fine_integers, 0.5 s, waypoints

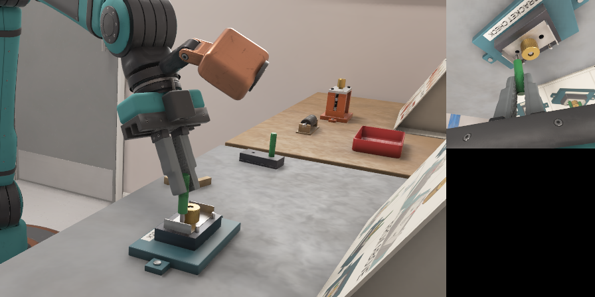R 848 -215 94, 49 -12 -86, 24 97 1, 12. Camera 1193 -693 307, -50 82 -26, 84 54 8
84766,-21530,9444,3190,25925,-772,1153

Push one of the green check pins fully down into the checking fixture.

84783,-21387,8888,3191,25923,-771,0
